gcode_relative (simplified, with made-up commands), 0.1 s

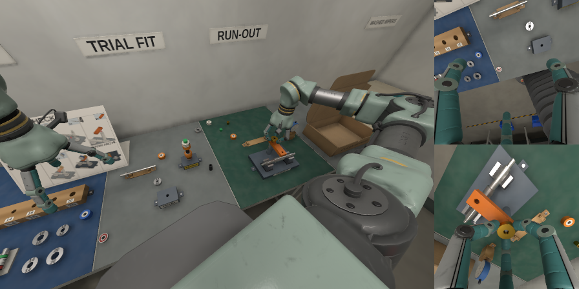R 348 -543 132, 0 0 -100, 100 1 0, 27, tips 0 -22 146, 18 10 146, -19 10 146. L 456 151 292, 0 0 -100, 0 -100 0, 142, tips 0 82 147, 71 -41 147, -71 -41 147. Base. Camera 91 -47 615, 57 -38 -73, -55 -83 0

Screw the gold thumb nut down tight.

T1 G91 G1 X0.0 Y0.0 Z0.0 A0.0 B0.0 C0.3 S11.8
T1 M100 (thumb) 0.0 -1.0 0.1
T1 M100 (index) 1.4 -0.2 0.2
T1 M100 (middle) -1.2 1.4 0.1
